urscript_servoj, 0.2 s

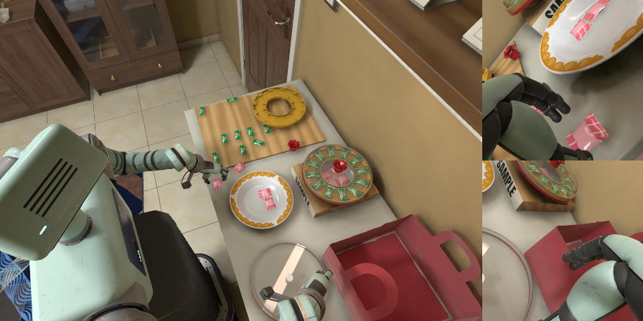R joints 52 93 -49 129 86 -60 56, 430 -280 181, 0 0 -100, 94 34 0, 81, tips 13 -10 103, 18 89 104, 3 90 105. L joints 3 32 -19 138 49 -107 63, 356 197 37, 0 0 -100, -99 16 0, 44, tips 12 -11 105, 18 -67 105, 3 -68 106. Torso joints 286. Base. Camera 260 -331 955, 20 51 -84, 90 -43 -5
servoj([0.9134, 1.6281, -0.8620, 2.2565, 1.5069, -1.0498, 0.9829]) # right
rq_move(0) # right
set_thumb([0.013, -0.010, 0.103]) # right
set_index([0.018, 0.089, 0.104]) # right
set_middle([0.003, 0.090, 0.105]) # right
servoj([0.0604, 0.5513, -0.3338, 2.4069, 0.8512, -1.8676, 1.0974]) # left
rq_move(114) # left
set_thumb([0.012, -0.011, 0.105]) # left
set_index([0.018, -0.067, 0.105]) # left
set_middle([0.003, -0.068, 0.106]) # left
set_torso([0.286])
set_base([0.000, 0.000, 0.0000])

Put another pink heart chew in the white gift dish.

servoj([0.0536, 0.5420, -0.3458, 2.3916, 0.8169, -1.8510, 1.1001]) # left
set_thumb([0.012, -0.010, 0.105]) # left
set_index([0.018, -0.068, 0.105]) # left
